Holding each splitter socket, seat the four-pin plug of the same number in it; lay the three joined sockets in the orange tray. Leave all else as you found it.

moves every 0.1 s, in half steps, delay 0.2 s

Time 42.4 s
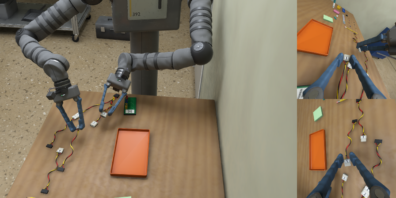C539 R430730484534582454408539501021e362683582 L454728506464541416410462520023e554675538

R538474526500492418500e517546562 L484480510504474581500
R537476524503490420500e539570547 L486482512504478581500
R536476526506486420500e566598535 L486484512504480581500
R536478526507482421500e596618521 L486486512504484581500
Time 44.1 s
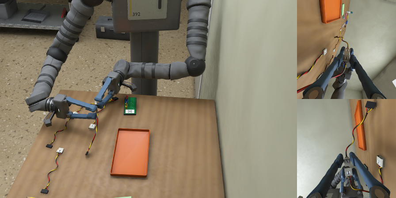C539 R446720497596499474500600499021e389715597 L447720511463504407500400496023e553704559

R501500508500500500500e517510508
R501500508e517510508 L500498497
R498500509e517510508
R498502509e516510505 L502498494
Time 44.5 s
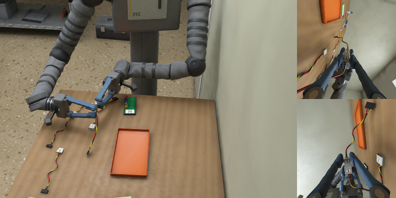C539 R446720498596499473501600499021e392716598 L447720511463504407500400496023e553704559

R500502510e516510505 L502498491
R500504510e517510504 L504500488
R498504512e516508503 L503498487
Re510506503 L503498487
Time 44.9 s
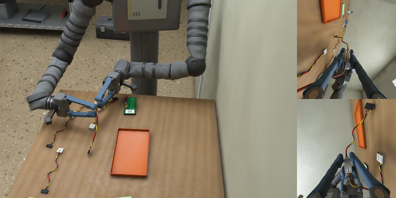C539 R446720499596499473501600499021e396718600 L447720511462504407500400495023e554704559

hold
R500502503 L502498491
R500500500 L503498497
R500500500 L501498498
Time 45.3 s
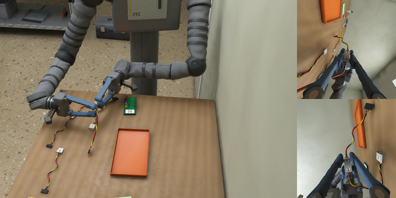C539 R446720500596499473501600499021e397719600 L447720511462504408500400495023e554704558

hold
hold
R498500499500500500510
hold
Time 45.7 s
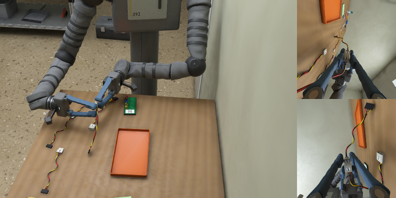C539 R446720499596499473501600499021e397719599 L447720511463504407500400495023e553704559

hold
hold
R500500500
hold
